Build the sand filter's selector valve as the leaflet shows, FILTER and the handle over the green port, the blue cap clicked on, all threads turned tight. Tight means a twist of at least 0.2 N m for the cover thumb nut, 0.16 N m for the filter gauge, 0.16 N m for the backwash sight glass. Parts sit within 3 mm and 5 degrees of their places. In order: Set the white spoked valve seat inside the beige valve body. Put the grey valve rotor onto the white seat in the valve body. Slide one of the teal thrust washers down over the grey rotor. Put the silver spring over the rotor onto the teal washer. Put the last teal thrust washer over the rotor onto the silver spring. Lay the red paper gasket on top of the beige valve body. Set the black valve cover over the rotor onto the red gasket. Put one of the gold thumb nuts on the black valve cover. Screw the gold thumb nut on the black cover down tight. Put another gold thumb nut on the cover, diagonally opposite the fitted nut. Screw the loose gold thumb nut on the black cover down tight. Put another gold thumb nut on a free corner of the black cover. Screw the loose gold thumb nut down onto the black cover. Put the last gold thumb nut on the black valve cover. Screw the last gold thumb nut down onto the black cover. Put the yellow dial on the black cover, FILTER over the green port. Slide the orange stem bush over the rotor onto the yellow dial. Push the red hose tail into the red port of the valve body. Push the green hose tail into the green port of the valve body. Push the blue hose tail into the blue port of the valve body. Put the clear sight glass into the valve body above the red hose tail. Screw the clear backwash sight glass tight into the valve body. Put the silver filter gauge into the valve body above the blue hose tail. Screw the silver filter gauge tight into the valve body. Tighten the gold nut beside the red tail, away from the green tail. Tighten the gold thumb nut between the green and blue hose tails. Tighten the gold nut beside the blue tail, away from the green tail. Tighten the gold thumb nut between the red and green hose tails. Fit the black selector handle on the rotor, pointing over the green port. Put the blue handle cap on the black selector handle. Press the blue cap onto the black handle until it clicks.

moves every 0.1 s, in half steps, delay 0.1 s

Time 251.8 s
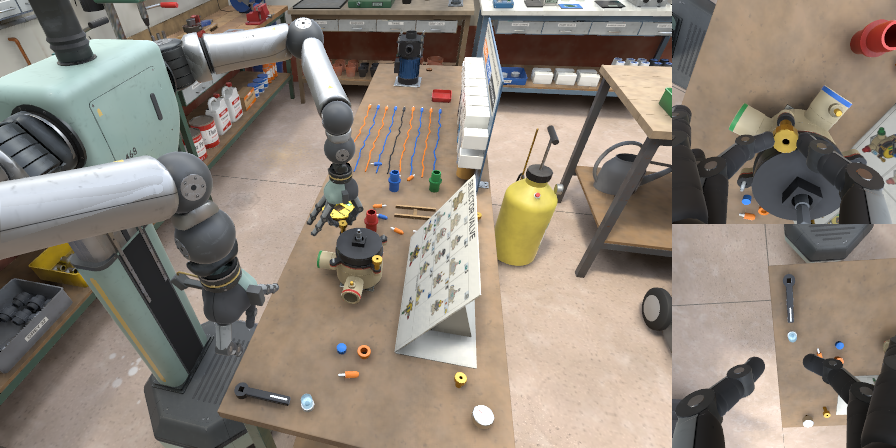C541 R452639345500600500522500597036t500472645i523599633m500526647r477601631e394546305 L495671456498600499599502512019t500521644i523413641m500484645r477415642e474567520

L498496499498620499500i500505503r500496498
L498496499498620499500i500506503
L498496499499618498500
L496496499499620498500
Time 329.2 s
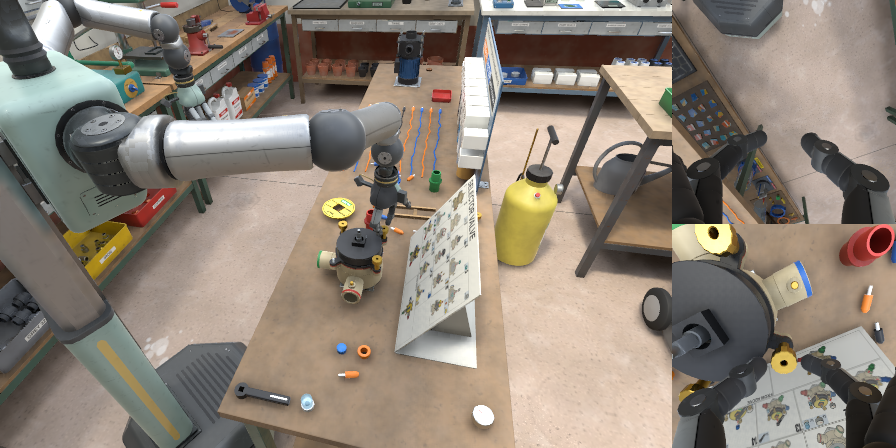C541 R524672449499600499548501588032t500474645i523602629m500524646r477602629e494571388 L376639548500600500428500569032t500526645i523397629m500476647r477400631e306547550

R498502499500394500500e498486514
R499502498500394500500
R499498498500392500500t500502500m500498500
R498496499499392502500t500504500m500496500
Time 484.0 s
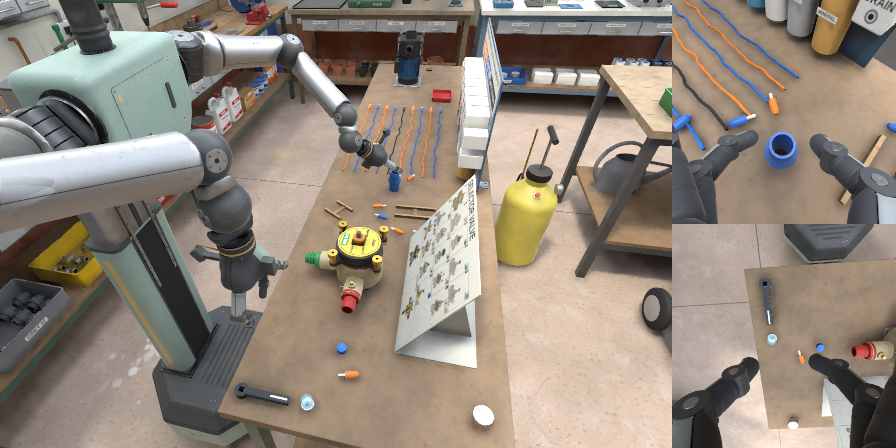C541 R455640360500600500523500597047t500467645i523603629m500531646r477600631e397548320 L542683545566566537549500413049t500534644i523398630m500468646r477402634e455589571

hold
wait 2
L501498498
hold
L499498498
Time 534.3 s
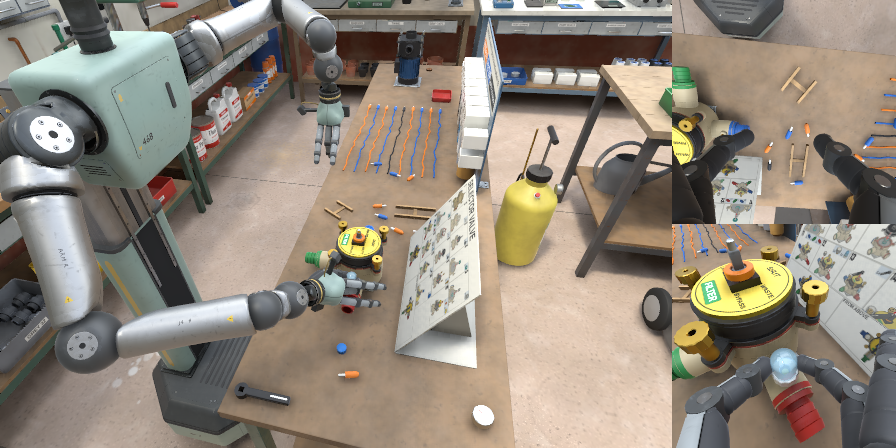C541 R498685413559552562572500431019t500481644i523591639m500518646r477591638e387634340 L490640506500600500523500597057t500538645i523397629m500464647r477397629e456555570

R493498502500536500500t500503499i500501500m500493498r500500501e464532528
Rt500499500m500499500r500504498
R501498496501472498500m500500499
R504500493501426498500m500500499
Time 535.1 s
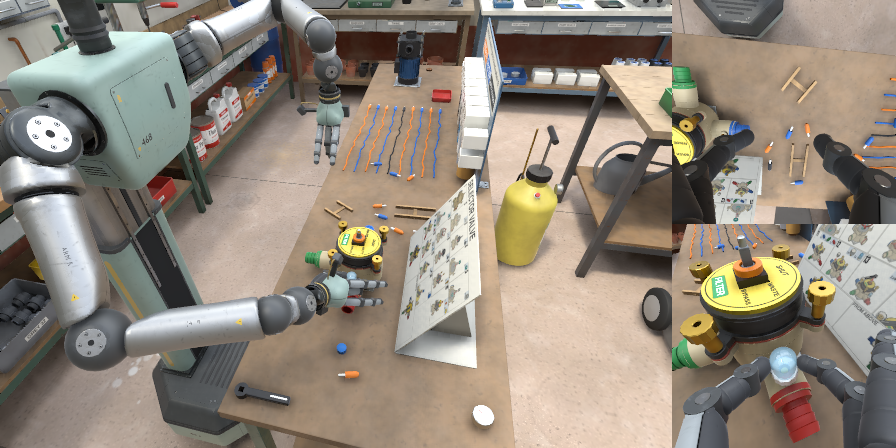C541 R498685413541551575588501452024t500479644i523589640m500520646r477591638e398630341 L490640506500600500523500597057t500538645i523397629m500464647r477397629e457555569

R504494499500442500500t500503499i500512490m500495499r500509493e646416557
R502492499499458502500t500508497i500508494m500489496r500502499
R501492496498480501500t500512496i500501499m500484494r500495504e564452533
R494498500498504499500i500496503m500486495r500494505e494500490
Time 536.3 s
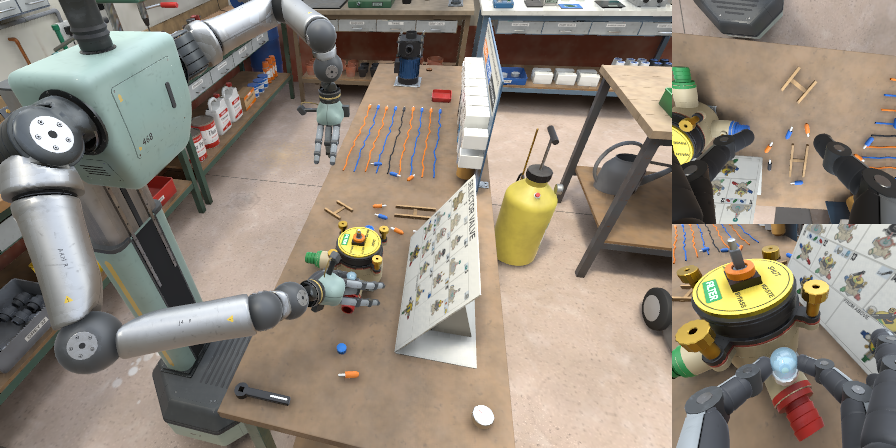C541 R498685413558552563573500432019t500481644i523585642m500518646r477587641e387633340 L490640506500600500523500597057t500538645i523397629m500464647r477397629e456555570

R495498503500538500500t500503499i500499500m500493498r500498501
R496498501500518500500t500499500i500504498m500499500r500503498
R501498498501478498500m500501500
R505500495501430498500t500499500
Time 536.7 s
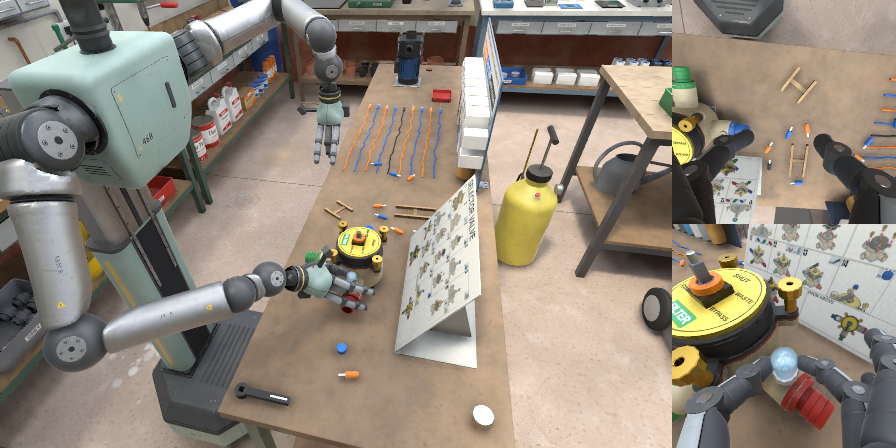C541 R498685413574552542549500413021t500481644i523581643m500519647r477584642e378640344 L490640506500600500523500597057t500538645i523397629m500464647r477397629e456555569

R507500489499412502500t500499500m500500499
R507498489501418504500t500498500m500500499
R505498495501426502500
R505496497499434502500t500499501i500518487m500497501r500515489
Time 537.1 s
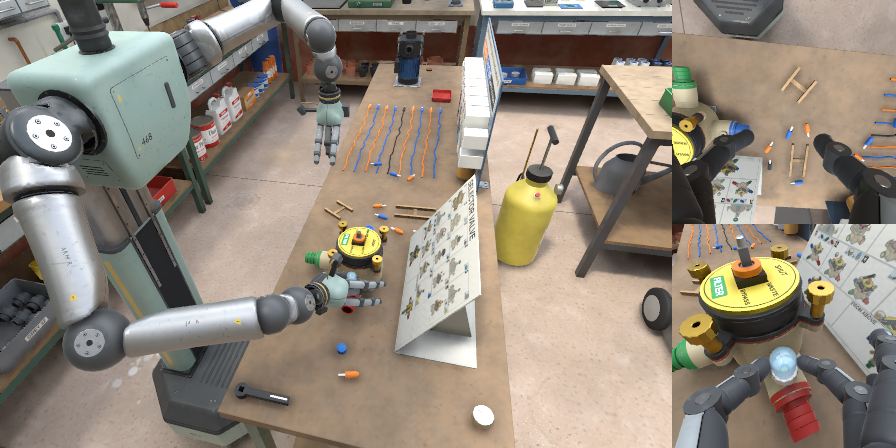C541 R498685413542551575587501451024t500479644i523585642m500520646r477587640e398630340 L490640506500600500523500597057t500538645i523397629m500464647r477397629e457555569

R502494499499444502500t500503499i500517488m500495499r500514490
R502492499500458500500t500507498i500509494m500489497r500507495e620426554
R501494496500476500500t500511497i500494504m500485494r500494504e571446537
R496496499498500499500i500494505r500494505
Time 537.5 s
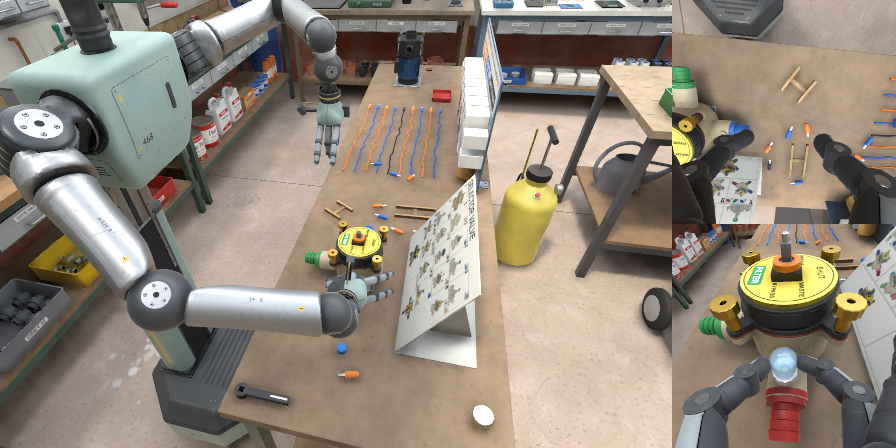C541 R499685413508550586599502489021t500479644i523599632m500519646r477599632e424615349 L490640506500600500523500597057t500538645i523397629m500464647r477397629e456555570

R491498502498526499500t500511497i500493505m500486495r500493505
R489498501500544500500i500493504r500493504
R489496501500550500500t500510497i500493504r500493504
R491498502501554498500t500509497i500493504r500493504
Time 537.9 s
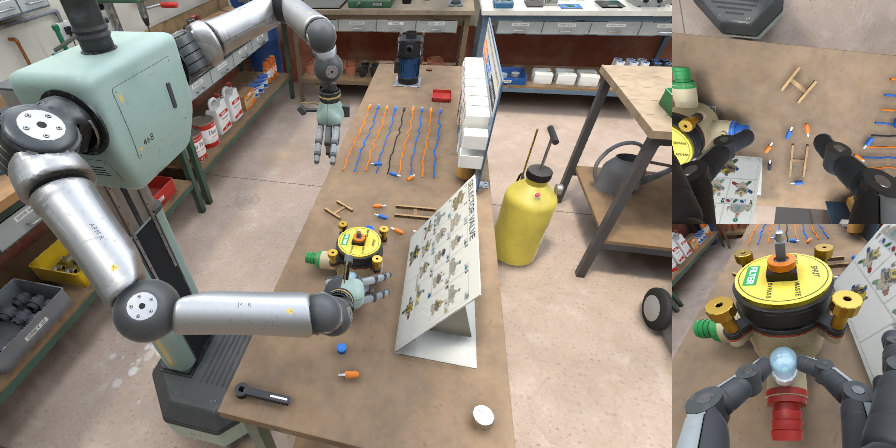C541 R499685413520551584597502476019t500481644i523591638m500518646r477590639e414621343 L490640506500600500523500597057t500538645i523397629m500464647r477397629e456555570

R492498506501568498500t500508497i500493504m500484494r500493504
R490498508501586498500i500493504r500493504e372562500
R490496508502584499500e391562523
R492496506502564499500i500495502m500485494r500496502e428554539
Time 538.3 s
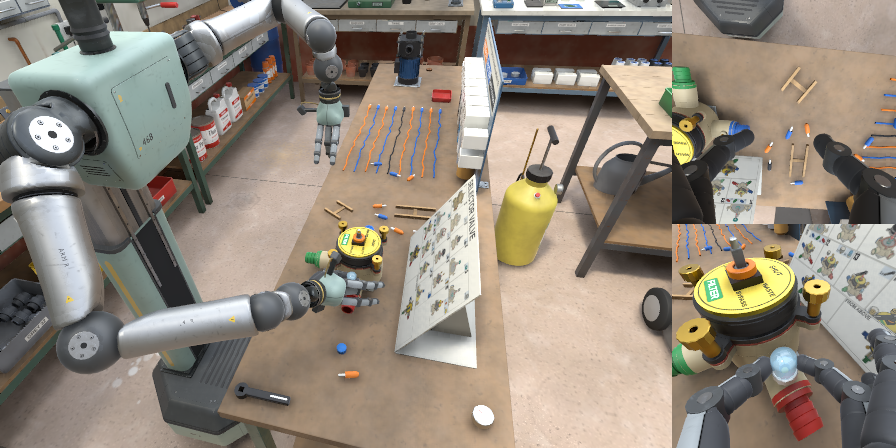C541 R498685413557552563574500433019t500481644i523582643m500518646r477582643e388633339 L490640506500600500523500597057t500538645i523397629m500464647r477397629e456555570

R495498503502540499500t500504498i500499500m500492497r500499500
R498498501501518498500t500499500i500502499m500499500r500502499
Rm500501500
Ri500503499
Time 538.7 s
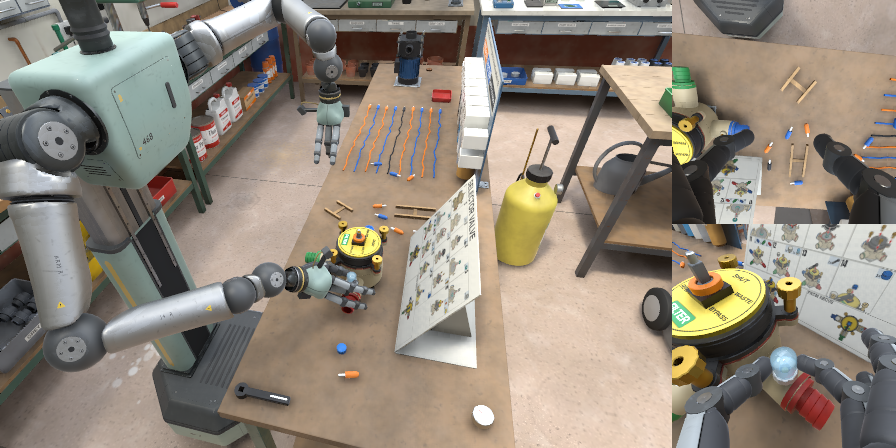C541 R498685413574552542549500413020t500480644i523579644m500518646r477580644e377641345 L490640506500600500523500597057t500538645i523397629m500464647r477397629e456555569

Rt500499500m500501500
Rm500501500
Rt500498500m500502500
R501498498500476500500
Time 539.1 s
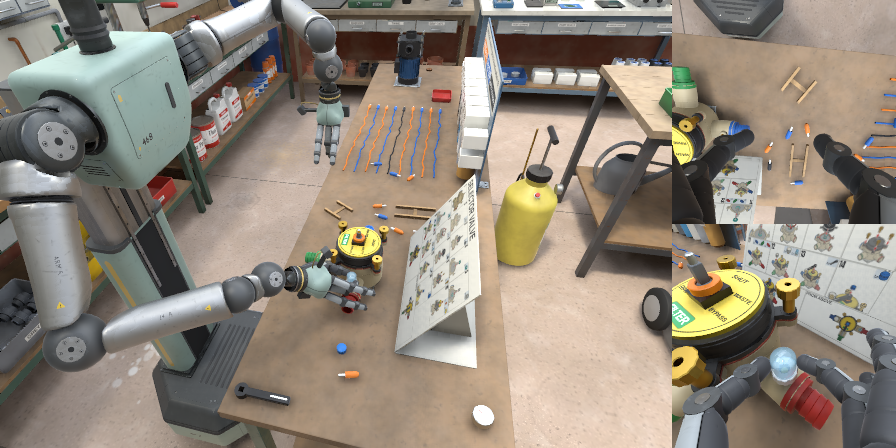C541 R498685413575552542549500413024t500478644i523582643m500520647r477582643e377641345 L490640506500600500523500597057t500538645i523397629m500464647r477397629e457555569

R505500495500434500500
R509500490499412502500i500502499r500503498
R507500487499416502500i500507496r500507496
R504498493501426502500i500512492r500512493
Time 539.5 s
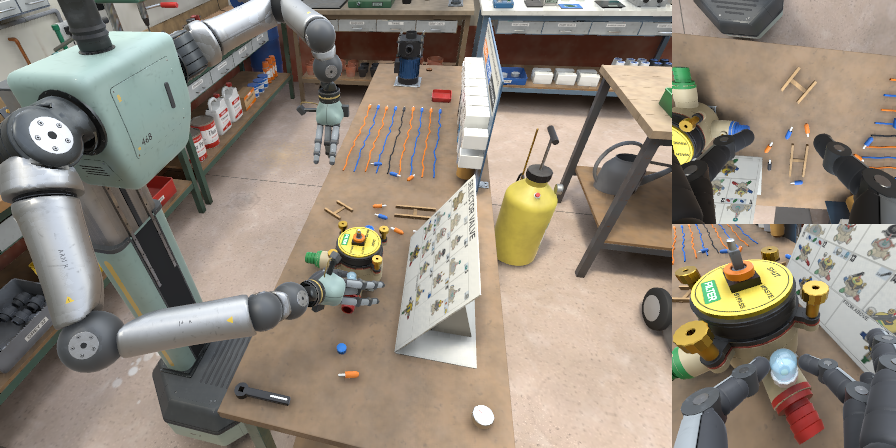C541 R499685413548551571583500444027t500477645i523583643m500522647r477583643e390633341 L490640506500600500523500597057t500538645i523397629m500464647r477397629e456555569

R503496497499432502500t500502501i500519487m500497500r500518487
R502494499499440502500t500501500m500497499
R502492499499456502500t500500501m500499500e622420556
R503492497499476502500t500503500e573442538
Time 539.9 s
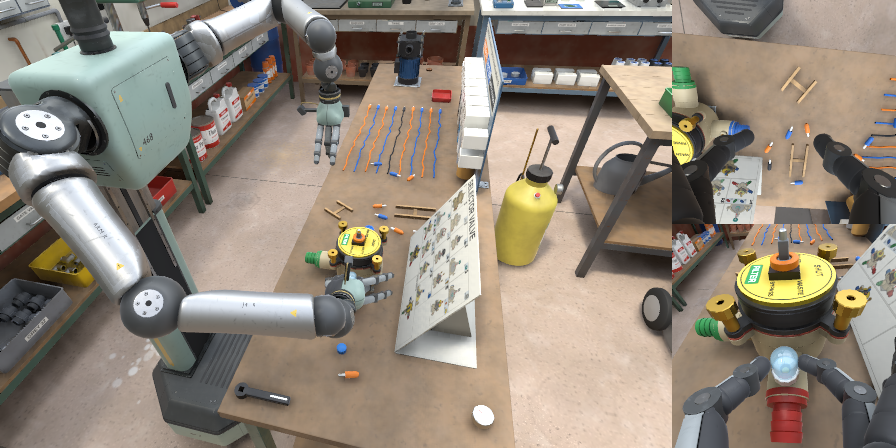C541 R499685413511550586599502486024t500478645i523601631m500520646r477600631e419619347 L490640506500600500523500597057t500538645i523397629m500464647r477397629e456555570

R497496497498498499500t500503499i500501500m500495499r500501499e510488501
R489500501498524499500t500508497i500496504m500489496r500497502e437538463
R490500499500544500500t500511496i500494505m500484494r500495504
R490498497500550500500i500492506r500494505
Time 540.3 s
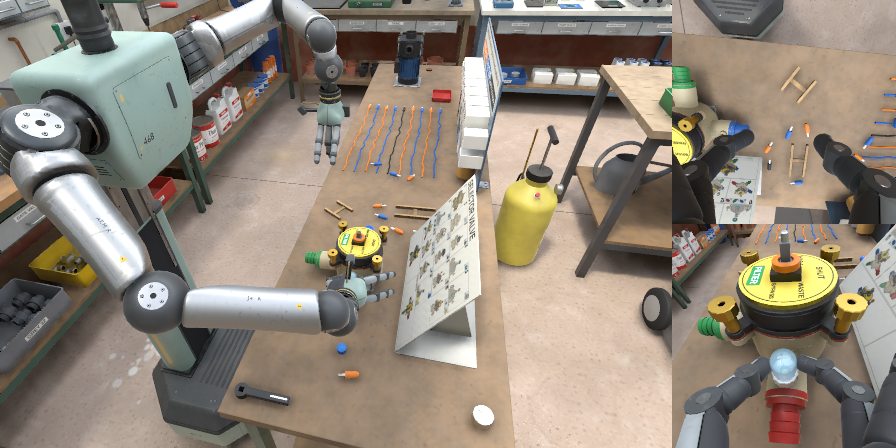C541 R499685413515551585598502481020t500480644i523601631m500518646r477600631e421616347 L490640506500600500523500597057t500538645i523397629m500464647r477397629e456555570

R490498499500552500500i500494505m500484494r500494505
R491498504501566498500i500494505r500494505
R490498506501582498500i500493504r500493504
R488496505501582498500i500494504r500493504
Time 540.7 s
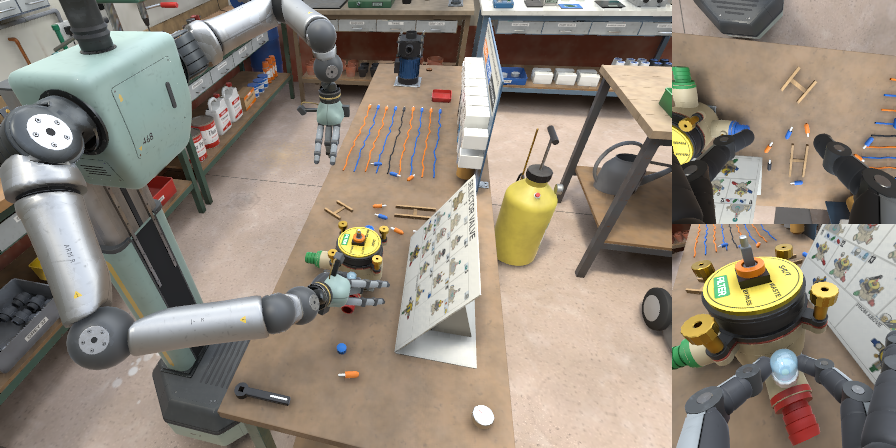C541 R498685413550552569581501441019t500481644i523593637m500518646r477594636e396629340 L490640506500600500523500597057t500538645i523397629m500464647r477397629e456555570

R491496504502562499500i500496503r500493504
R493498502502540499500t500504499i500501500m500492497r500499501
Rt500499500i500502499m500499500r500504498
R499498498500482500500m500500499
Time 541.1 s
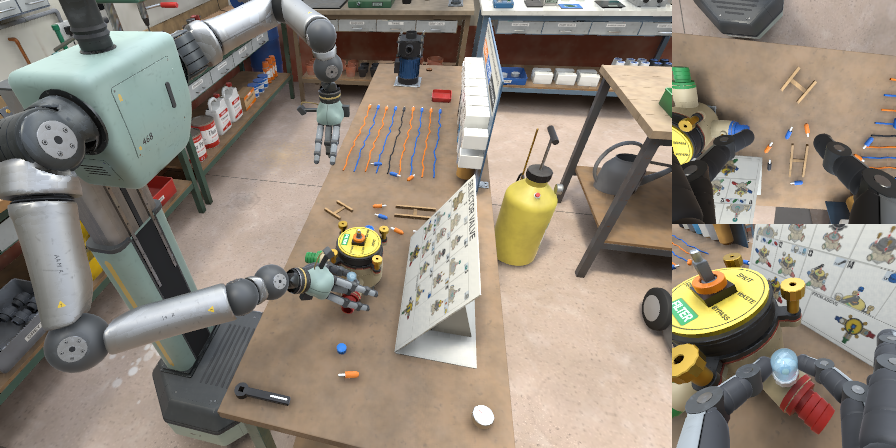C541 R498685414573552545552501415020t500481644i523590640m500519647r477588639e379639344 L490640506500600500523500597057t500538645i523397629m500464647r477397629e456555569

R504498493498438499500t500499500m500500499
R507500489500416500500t500499500i500501499m500500499
R506498491501420502500t500498500
R505498495501428502500m500501500
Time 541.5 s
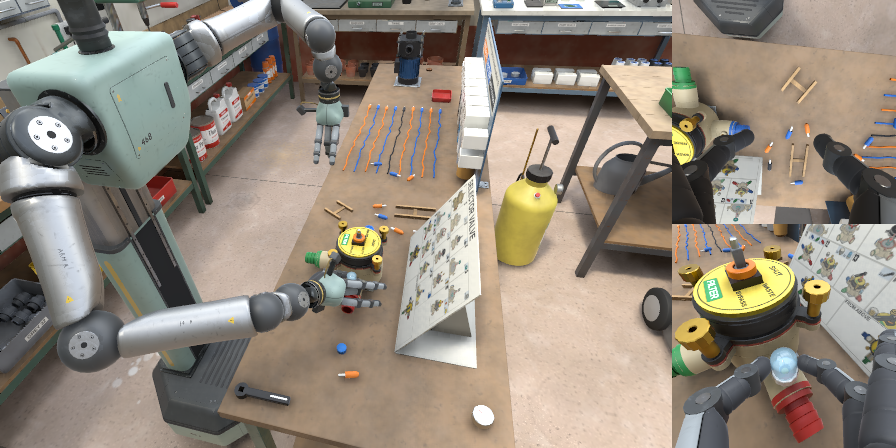C541 R498685413547551572583500445023t500479644i523590639m500520646r477592637e391633340 L490640506500600500523500597057t500538645i523397629m500464647r477397629e457555569

R505496497499436502500i500513489m500498501r500511492
R502494499499444502500t500502500i500514489m500498500r500510492
R502494499499456502500t500506499i500511491m500491498r500505497e623422559
R503494497500476500500t500510497i500502498m500485494r500495504
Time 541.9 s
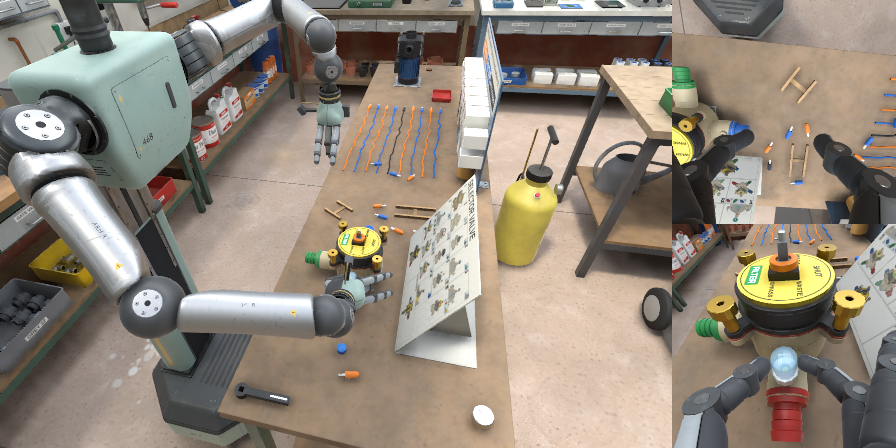C541 R499685413511550586599502486023t500479644i523596635m500520647r477600631e419619347 L490640506500600500523500597057t500538645i523397629m500464647r477397629e456555570

R498496499498498499500t500510497i500496503m500485494
R491498502498524499500t500512496i500495504r500494505
R489498501500542500500i500497502r500493505
R489498501501550498500i500498501r500493505e386560452
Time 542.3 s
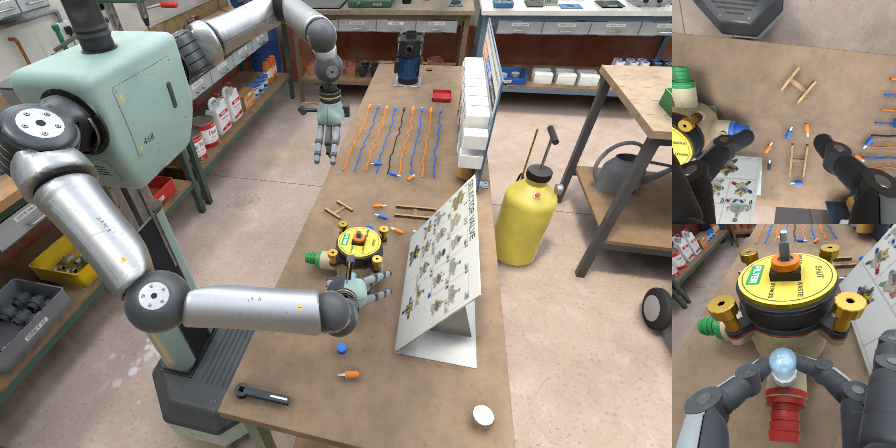C541 R499685413515551585598502481019t500481644i523591639m500517646r477595636e421617347 L490640506500600500523500597057t500538645i523397629m500464647r477397629e456555570

R491498502501552498500t500509497i500498501m500485495
R491498504501566498500i500497502r500495503
R490498506501584498500i500495503
R490496506502582499500
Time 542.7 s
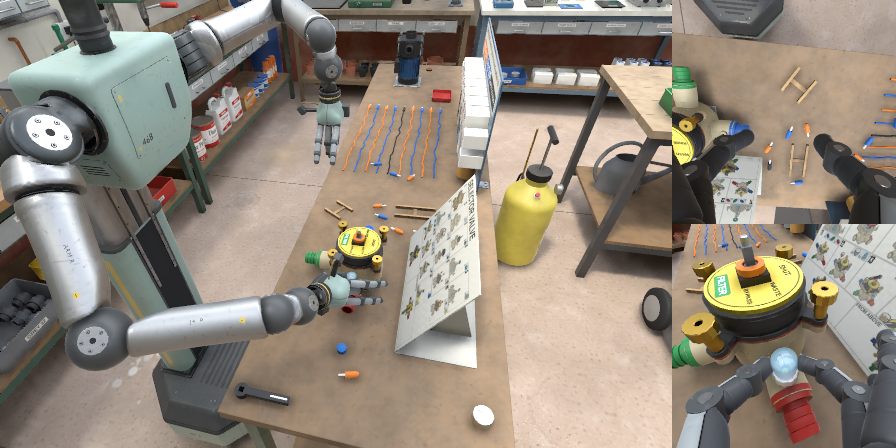C541 R498685413550552569581501442019t500481644i523589640m500518646r477587641e396629339 L490640506500600500523500597057t500538645i523397629m500464647r477397629e456555570

R493496504502564499500r500497502
R495498503502538501500t500504498i500501500m500492497r500499501
R496498501500518500500t500499500i500503499m500499500r500501500
R501498498501484498500m500500499
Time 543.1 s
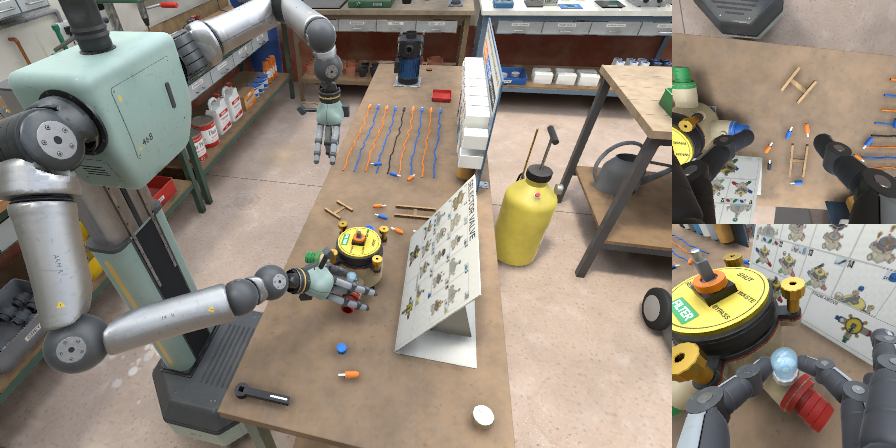C541 R498685413572552545552501415020t500481644i523586642m500519646r477585642e379639343 L490640506500600500523500597057t500538645i523397629m500464647r477397629e456555569

R505498495501438498500t500499500m500501500
R506498491499414502500t500499500r500501499
R506498491499420504500t500498500m500501500r500499500
R506498493501428502500
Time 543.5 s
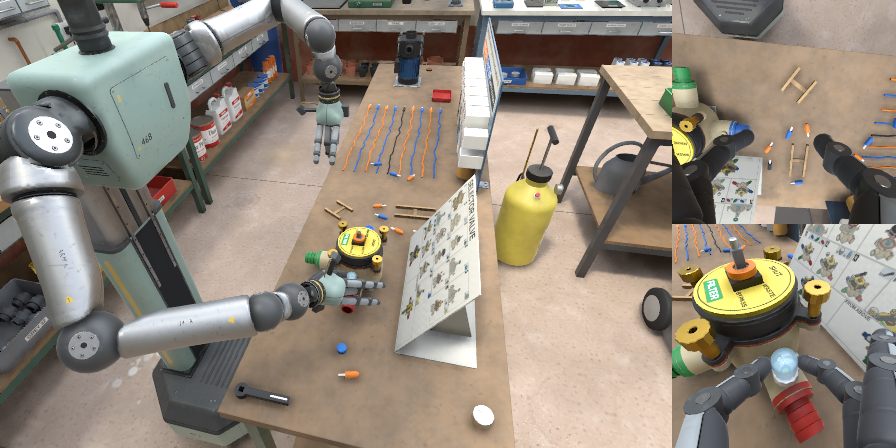C541 R498685413547552572583501445023t500479644i523586642m500520646r477586642e391632340 L490640506500600500523500597057t500538645i523397629m500464647r477397629e456555569

R503498495501434502500t500499500i500517487m500497500r500518487
R502494499499442502500t500503500i500516488m500495499r500519486
R502492499500456500500t500507498i500511491m500489496r500515489e621424558
R502492499498476499500t500511497i500499500m500484494r500502498e572446539
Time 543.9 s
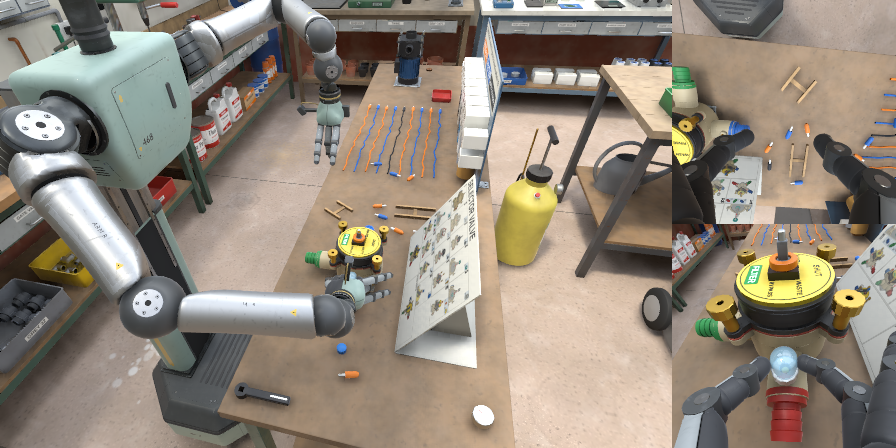C541 R499685413511550586599502487023t500479644i523598633m500519646r477596635e419619347 L490640506500600500523500597057t500538645i523397629m500464647r477397629e456555570

R496498499498500499500i500494505r500496503e510492501
R491498502500524500500t500511497i500494505r500495503
R489498501500542500500i500493505r500497502
R490498499500550500500i500493505
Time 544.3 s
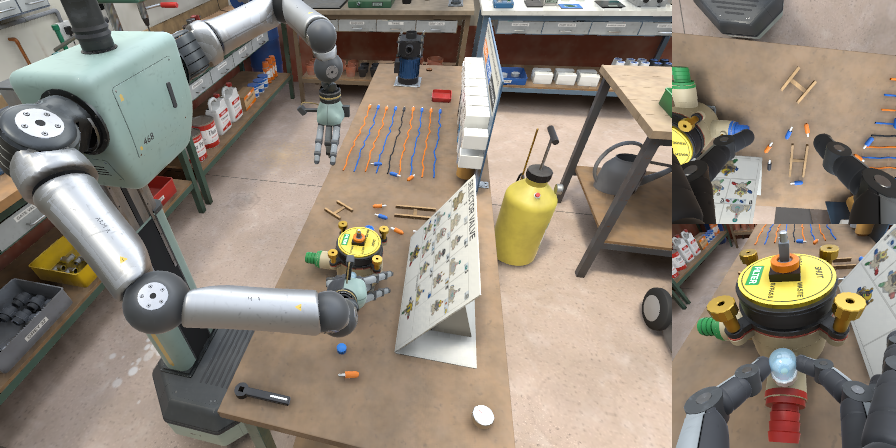C541 R499685413515551585598502481019t500480644i523594636m500517646r477589640e421617347 L490640506500600500523500597057t500538645i523397629m500464647r477397629e456555570

R489498501500552500500t500509497r500501499
R490498506501566498500i500494503r500502499
R490498508501582498500i500497502e371562495
R490496508501580498500e392560519
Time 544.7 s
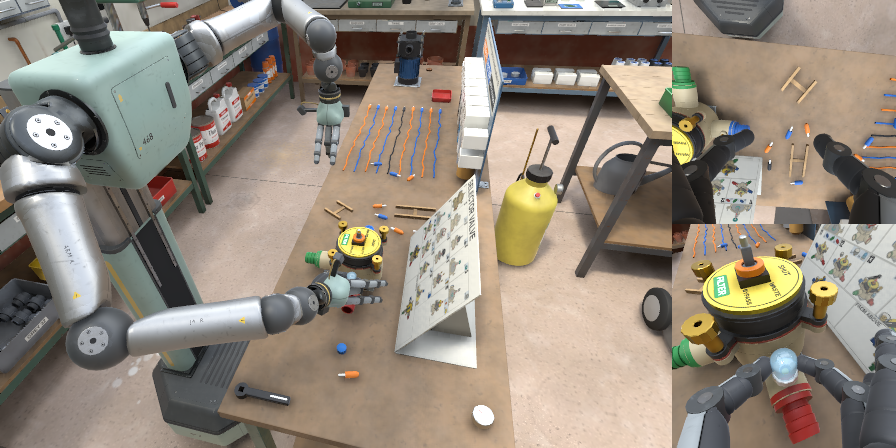C541 R498685413550552569581501441019t500481644i523586641m500518646r477586642e396630339 L490640506500600500523500597057t500538645i523397629m500464647r477397629e456555570

R493496504502564499500i500496502e425552534
R493498502502540499500t500504499i500497501m500492498r500501500
R496498501500520500500t500499500i500500499m500499500r500499501
Ri500503499m500500499
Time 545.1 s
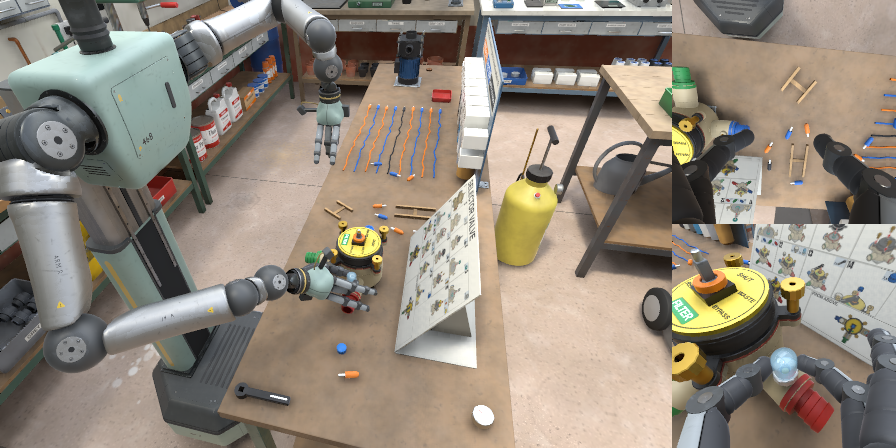C541 R498685413573552545552500415020t500481645i523583643m500519646r477588641e379639344 L490640506500600500523500597057t500538645i523397629m500464647r477397629e456555569

Rt500499500m500500499
Rt500499500m500501499
Rt500499500
Rt500498500i500502499m500502500
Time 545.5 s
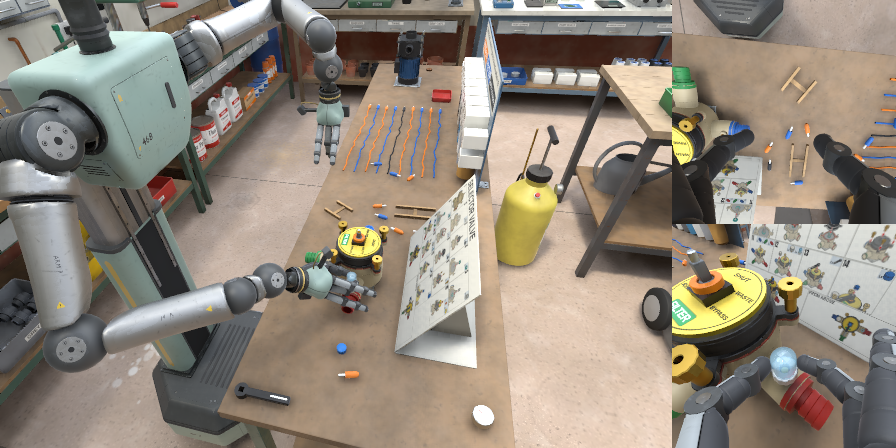C541 R498685413573552544551500414023t500479645i523587642m500520646r477587641e378640344 L490640506500600500523500597057t500538645i523397629m500464647r477397629e457555569

R502498499501476498500m500501500
R505500495500434500500i500503498r500501500
R507500489499414502500i500504497r500503498
R507498487501420502500i500504497r500505497
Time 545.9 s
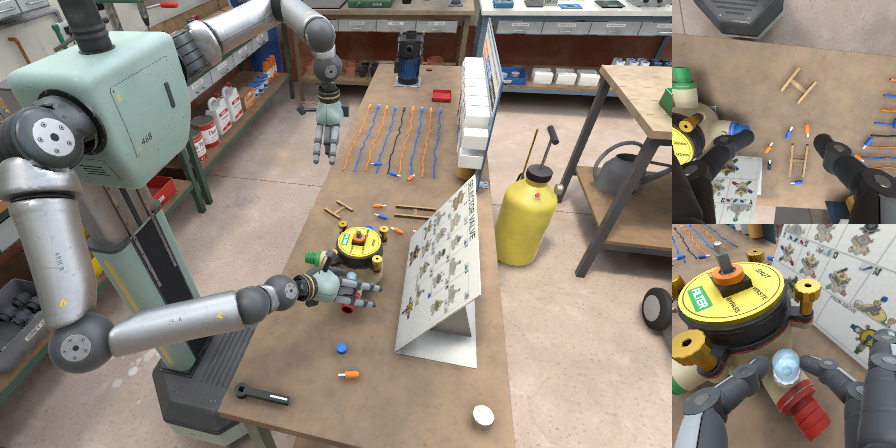C541 R498685413558552563574500433027t500477645i523588641m500522646r477588641e385636341 L490639506500600500523500597057t500538645i523397629m500464647r477397629e457555569

R506496493501428502500t500499500i500507495m500500501r500509494
R503494497499434502500t500503500i500515488m500498501r500514489
R502494501499442502500t500504500m500496500
R502494499500456500500t500503499i500510491m500496499e622422556
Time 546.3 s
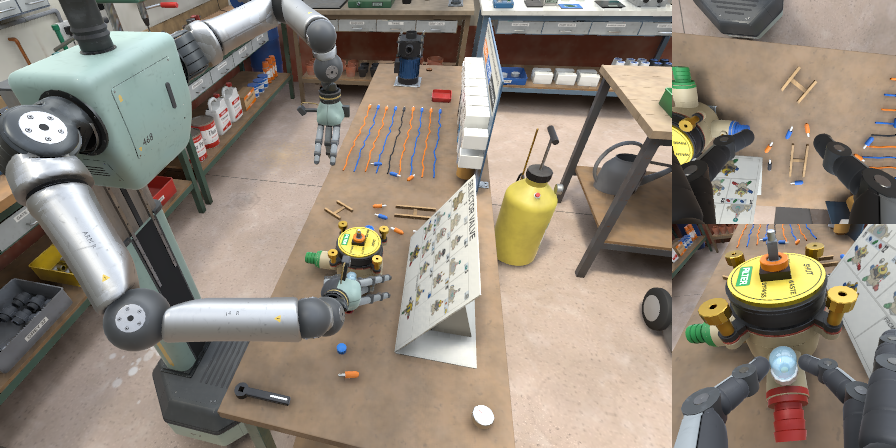C541 R499685413518551584598502478025t500478645i523594636m500521647r477597634e412623344 L490640506500600500523500597057t500538645i523397629m500464647r477397629e456555569

R503494497498478499500t500507498i500504497m500490497r500501499
R497496495498500499500t500510497i500498501m500485495r500495504
R489498501500524500500t500512496i500495504m500486495r500493506
R489498501500542500500t500512496i500493505m500486495r500494505
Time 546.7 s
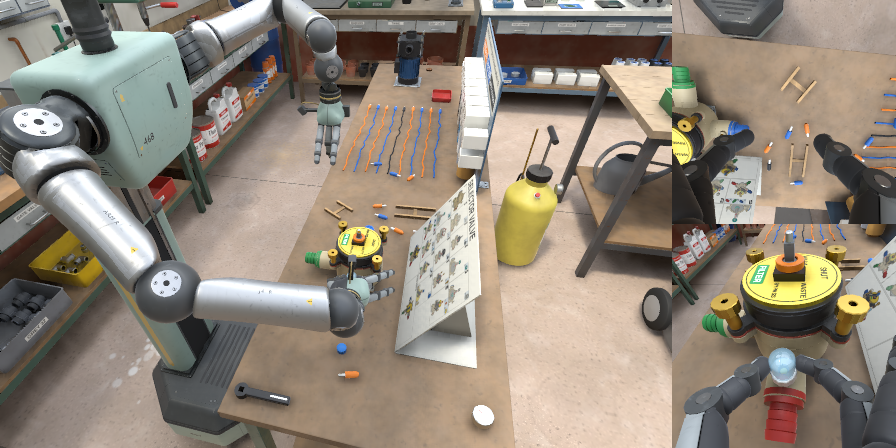C541 R499685413509551586599502489020t500479645i523598634m500517646r477599633e425614350 L490640507500600500523500597057t500538645i523397629m500464647r477397629e456555570

R490498499500548500500i500493505r500494505e391556457
R491498502500552500500i500493505m500484494r500494505
R491500504501566498500t500509497i500493504
R490498506501582498500i500493504r500496502
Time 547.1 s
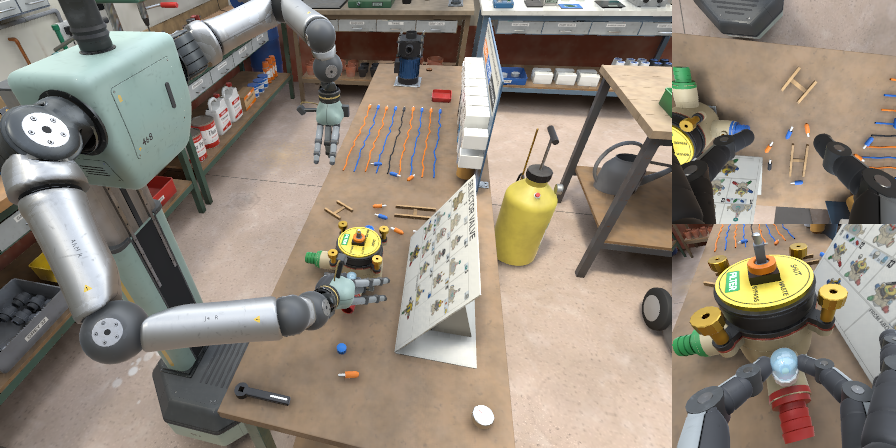C541 R499685413539552576589501454019t500481644i523590639m500518646r477592638e403626340 L490640506500600500523500597057t500538645i523397629m500464647r477397629e456555570

R488496505502582499500
R491496504502564499500i500495503
R495498503502540501500t500505498i500499501m500492497
R496498501500518500500t500500499i500502499m500499500r500504498
